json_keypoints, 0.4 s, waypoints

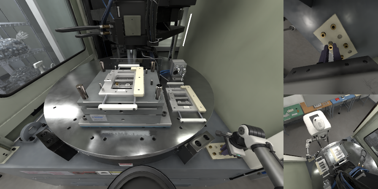R 472 -495 54, 0 -1 -100, 94 -35 0, 14. Base. Head 0 40. Camera 255 0 686, 77 0 -64, 0 -100 0
{"arm": {"points": [471.8, -494.4, 173.8, 456.0, -489.3, 53.7, 488.1, -501.1, 53.9]}, "base": [0.0, 0.0, 0.000], "head": [0.000, 0.698]}

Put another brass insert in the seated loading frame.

{"arm": {"points": [476.7, -483.2, 334.9, 467.4, -480.2, 214.8, 486.4, -487.2, 214.9]}, "base": [-0.1, 0.2, 0.000]}
